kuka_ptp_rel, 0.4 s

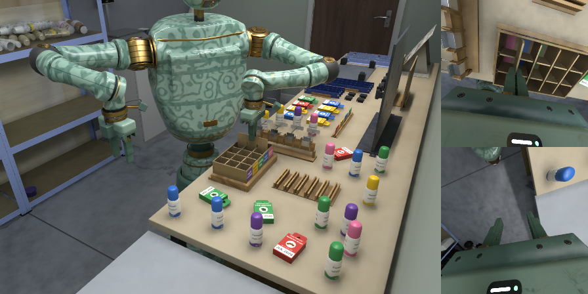R joints 121 72 -119 114 -115 98 -111, 410 -369 187, 0 1 -100, 86 51 0, 51. L joints 83 34 -93 131 111 -109 -11, 315 105 109, -1 1 -100, 60 -80 -2, 2. Torso joints 354. Base. Camera 1355 -420 697, -82 31 -48, 37 93 -2

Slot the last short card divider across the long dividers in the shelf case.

R: PTP_REL {A1 -0.03, A2 0.02, A3 -0.02, A4 -0.10, A5 0.03, A6 -0.05, A7 -0.09}
L: PTP_REL {A1 -5.77, A2 -0.37, A3 -1.69, A4 -2.85, A5 -7.70, A6 1.95, A7 -2.73}
L: GRIP(0.0)
